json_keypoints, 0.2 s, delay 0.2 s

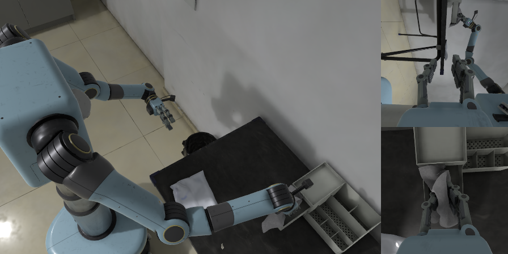R 614 -560 95, 49 -1 -87, -1 -100 0, 5. L 465 21 0, 0 -100 -2, 1 -2 100, 36. Camera 59 -737 1185, 33 48 -81, 84 -54 2
{"right": {"points": [555.4, -559.5, 199.3, 614.4, -548.1, 94.8, 614.2, -572.7, 94.9]}, "left": {"points": [465.8, 141.0, 2.5, 465.7, 20.5, 28.5, 465.1, 21.5, -27.7]}}

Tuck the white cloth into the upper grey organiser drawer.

{"right": {"points": [559.7, -561.4, 249.3, 635.9, -548.7, 156.5, 635.7, -575.4, 156.5]}, "left": {"points": [465.6, 141.1, 2.6, 465.5, 20.6, 28.6, 465.0, 21.6, -27.5]}}
